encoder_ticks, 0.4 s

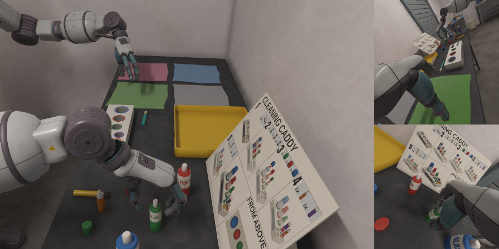R joints 53 39 -28 77 38 -62 15, 849 -407 80, 2 0 -100, 100 -2 2, 48, tips 22 24 153, 30 92 154, 6 92 154. L joints 34 43 -12 92 86 -68 -54, 684 320 96, 14 -22 -97, -48 84 -26, 119, tips 21 14 152, 30 -130 154, 6 -130 154. Torso joints 527. Base. Camera 881 -876 611, 6 84 -54, 100 -3 6
2653,2489,1730,2927,2480,1339,2223,48,22,24,153,30,92,154,6,92,154,2438,2539,1910,3100,3026,1279,1436,119,21,14,152,30,-130,154,6,-130,154,527,0,0,2048

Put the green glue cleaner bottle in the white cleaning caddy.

2653,2490,1730,2927,2480,1339,2224,34,22,31,153,30,85,154,6,85,154,2438,2539,1910,3101,3026,1279,1436,119,21,14,152,30,-130,154,6,-130,154,527,0,0,2048
